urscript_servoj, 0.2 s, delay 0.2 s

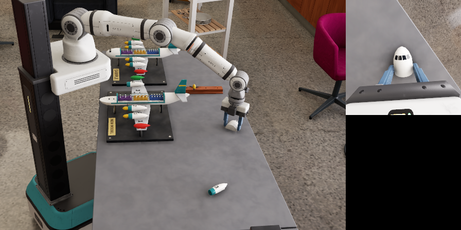R joints 57 80 40 0 59 101, 460 -623 16, 0 -1 -100, 38 -92 1, 53. Torso joints 592. Base. Camera -738 -1618 1073, 54 63 -55, 78 -62 5
servoj([0.9982, 1.3991, 0.7001, -0.0064, 1.0378, 1.7548])
rq_move(133)
set_torso([0.592])
set_base([0.000, 0.000, 0.0000])

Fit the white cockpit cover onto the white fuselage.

servoj([0.9975, 1.2320, 0.8466, -0.0065, 1.0566, 1.7378])
rq_move(156)
set_base([0.000, 0.000, 0.0002])
